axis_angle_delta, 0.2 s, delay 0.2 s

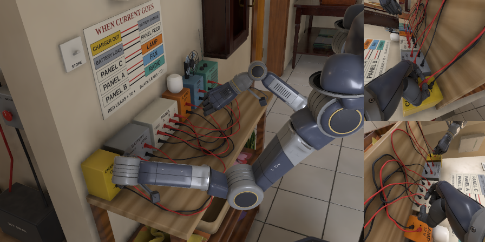R 523 -84 111, 65 -19 -73, 29 96 1, 8, tips 18 30 107, 18 64 107, 7 43 74, -10 40 66, -21 39 60. L 634 320 62, 64 0 -77, 0 100 0, 1, tips 18 -35 107, 18 -57 108, 6 -46 63, -10 -44 56, -22 -42 51. Base. Camera 61 919 757, 43 -74 -52, -88 -46 -7

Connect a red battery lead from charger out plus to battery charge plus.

right position: -3.5 -9.4 0.6; rotation: 0.08 0.31 -0.95 5.8; gripper: 0.8; thumb: 0.0 0.0 0.0; index: 0.0 0.0 0.0; middle: 0.0 0.0 0.0; ring: 0.0 0.1 0.0; little: 0.0 0.0 0.0
left position: 0.0 0.0 0.0; gripper: 0.1; thumb: 0.0 -0.9 -0.4; index: 0.2 1.0 -0.6; middle: 0.0 0.0 0.0; ring: 0.0 0.0 0.0; little: 0.0 0.0 0.0
base: 0.0 0.0 0.0
